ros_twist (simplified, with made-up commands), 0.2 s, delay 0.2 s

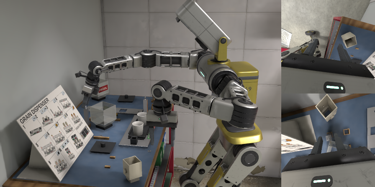R 680 -186 925, 33 -8 -94, -25 -97 0, 38. L 344 370 977, 0 0 -100, 96 -27 0, 66. Base. Camera 484 1582 1628, -5 -94 -35, -100 6 -3

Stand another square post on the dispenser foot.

right_twist: {linear: {x: 0.002, y: 0.003, z: -0.083}, angular: {x: 0.00, y: 0.00, z: -0.03}}
right_gripper: {position: 0.038}
left_twist: {linear: {x: 0.000, y: 0.000, z: 0.000}, angular: {x: 0.00, y: 0.00, z: 0.00}}
left_gripper: {position: 0.066}
cmd_vel: {linear: {x: 0.000, y: 0.000}, angular: {z: 0.00}}
